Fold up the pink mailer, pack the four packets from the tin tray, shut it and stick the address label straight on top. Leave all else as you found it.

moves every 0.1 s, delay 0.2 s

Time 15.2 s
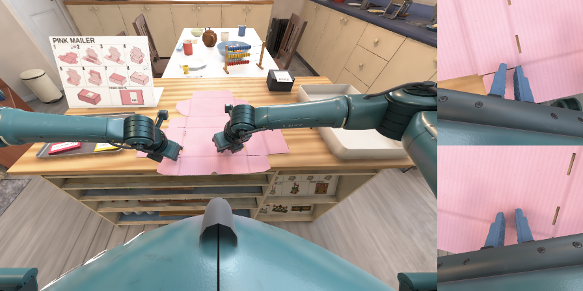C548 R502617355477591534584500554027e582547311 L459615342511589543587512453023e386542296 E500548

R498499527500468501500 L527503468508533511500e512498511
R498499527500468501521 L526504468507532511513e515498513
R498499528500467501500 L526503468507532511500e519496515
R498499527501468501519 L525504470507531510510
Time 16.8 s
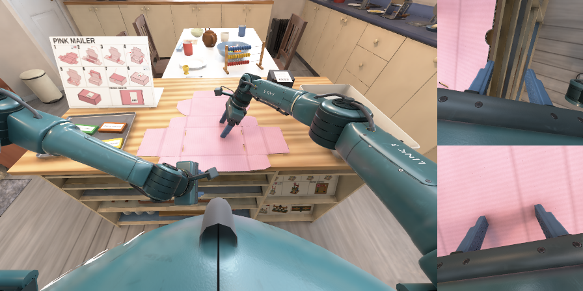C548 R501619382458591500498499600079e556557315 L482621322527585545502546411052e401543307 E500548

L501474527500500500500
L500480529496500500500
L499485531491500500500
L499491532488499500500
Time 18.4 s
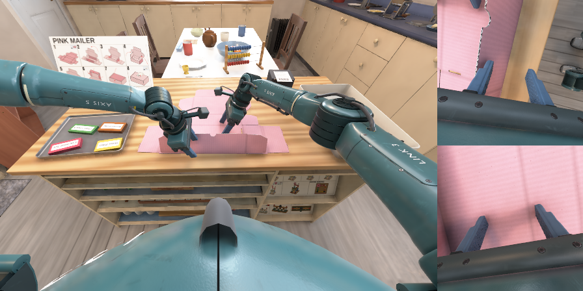C548 R501620382458591500498499600080e556557315 L474608346527593525502526403055e400528305 E500548

L462508472510500500500e457522460
L471519475499500500500e470525470
L480527480489500500500e485520484
L490520489490500500500e494511494
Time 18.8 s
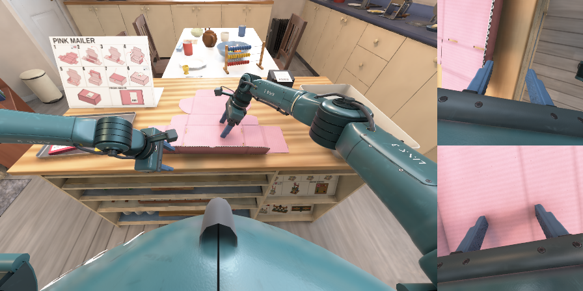C548 R501620382458591500498499600080e556557315 L456611332527588538502539408055e377534286 E500548

hold
hold
L500500501
L499500503
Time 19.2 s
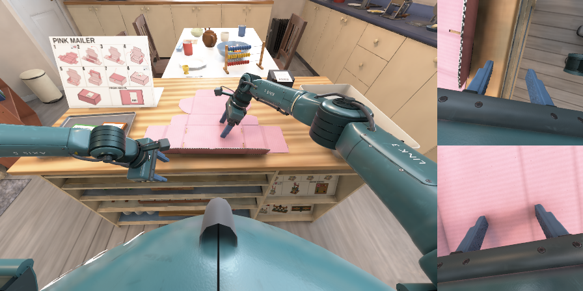C548 R501620382458591500498499600080e556557315 L453616329527591531502531405055e376537284 E500548

L494500516503502500500
L490499529506503500500
L493495532504502500500
L500491530
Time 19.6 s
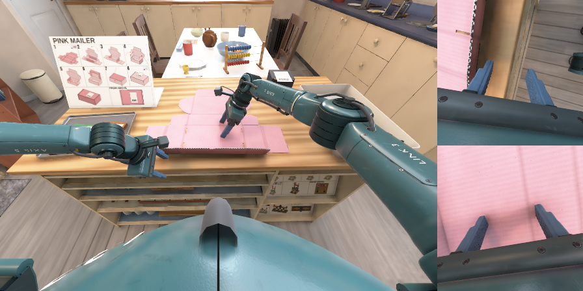C548 R501620382458591500498499600080e556557315 L451616336528590534500536407055e376537284 E500548

L510489527
L518490524e518492521
L523492518e521493522
L526494512501500500500
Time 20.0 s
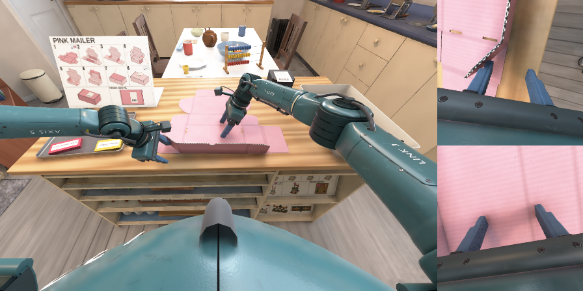C548 R501620382458591500499499600080e556557315 L454612347528590534499536407055e382535291 E500548

L526498504
L525502497
L521504493
L516504492
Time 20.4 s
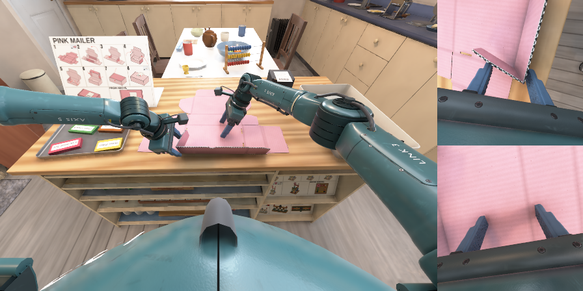C548 R501620382458591500498499600080e556557315 L465611350528589535499537407055e389534299 E500548

L511502495
R500504499 L507501499500500500460
R500499499 L503500501500500500460
R500494497 L501501499500500500460
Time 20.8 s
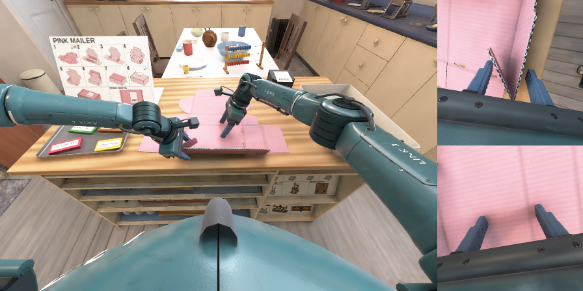C548 R501620382458591500498499600080e556557315 L471611347528589535499537407053e392535301 E500548

R501493485 L500500490500500500460
R502496472 L500500481500500500490
R502498465 L501500477500499500490e495498496
R501498459 L501500473500499500491
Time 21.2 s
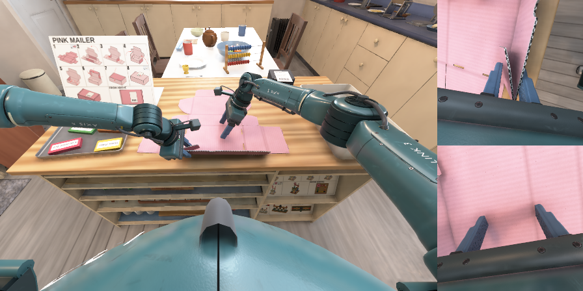C548 R501618375458591500498499600080e566555314 L471611343528589535499537407017e391535300 E500548

R501498454 L500500470500499500492
R502498453 L500501467500499500495
R502498453499500500500 L501501468
R502498452 L501501468
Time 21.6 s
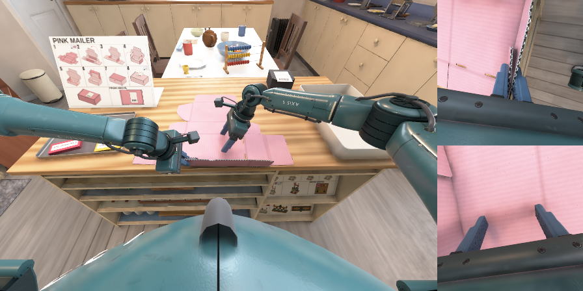C548 R501617356458591500498499600080e582553310 L471611330528589537501538407009e388536298 E500548

R501500458 L501501472499500500500e499500499
R500508476 L501501484e502498501
R500513491 L501501496499500500516e501499501
R500511498 L500501500e500501500
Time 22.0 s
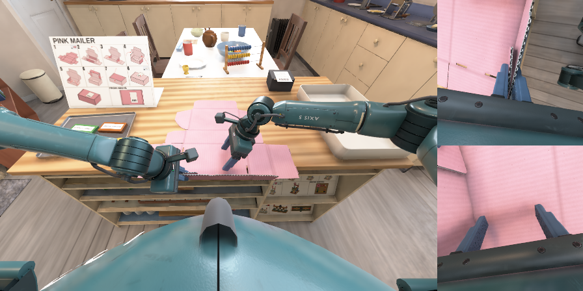C548 R501618339458591500498500600080e590552307 L472612319528589536502538407008e387537297 E500548

R500506500 L499497499498500501500
R500506500 L498486496495500501500
L495476494490500500500
L490470494483500500500e487485485
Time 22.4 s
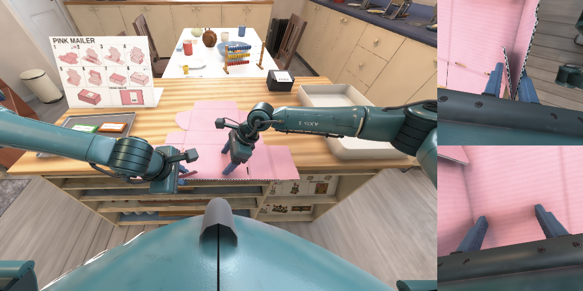C548 R501619338457590500498499600080e590553306 L471609318527591533501534406024e387534297 E500548

L485469497479500500497e487490484
L476474507485500499500
L467483520494500499493
L467494534
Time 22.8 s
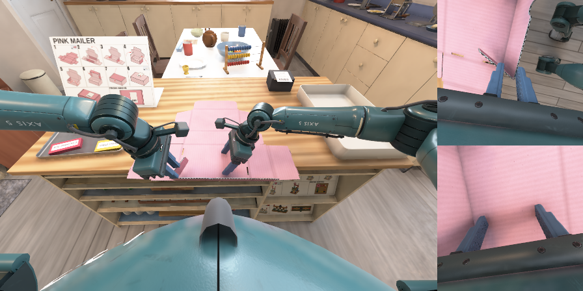C548 R501619338457590500498499600080e590553306 L464596318527596511502511401021e380529289 E500548

L472502545499501500495
L475506549
L476506549500500500492e506503509
L476507549e509502512
